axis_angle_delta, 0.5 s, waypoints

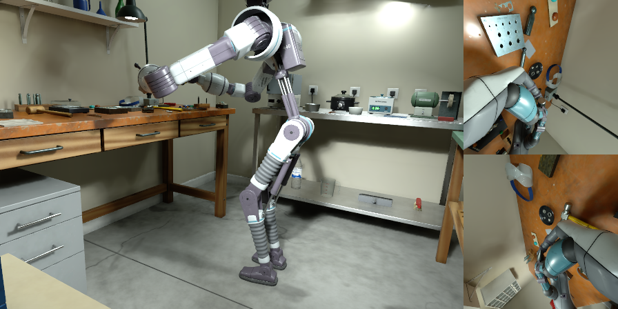R 835 -25 1087, 45 85 27, 52 -1 -86, 1, tips 21 44 152, 27 77 155, 9 54 87. L 837 23 1083, 45 -85 27, -52 0 86, 5, tips 23 -41 153, 25 -76 154, 9 -56 78. Base. Camera -545 1629 1069, 43 -88 -21, -90 -44 4

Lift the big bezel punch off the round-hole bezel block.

right position: 0.0 0.0 0.0; rotation: -0.53 -0.75 -0.39 0.1; gripper: 0.0; thumb: 0.4 3.2 -1.2; index: 0.3 -3.4 -1.4; middle: 0.0 0.0 -0.7
left position: 0.0 0.1 0.1; rotation: -0.32 0.78 0.54 0.1; gripper: 1.4; thumb: -0.1 0.8 0.0; index: -0.2 -0.7 0.0; middle: 0.0 0.1 0.6
base: 0.0 0.0 0.0
